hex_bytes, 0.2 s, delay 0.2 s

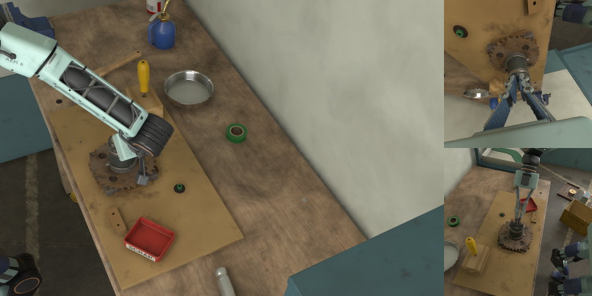R -152 977 825, -29 79 55, -89 0 -46, 8. Camera 1125, 6 76 65, 100 -8 0

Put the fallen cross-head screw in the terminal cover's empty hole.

800800800800800800FFB
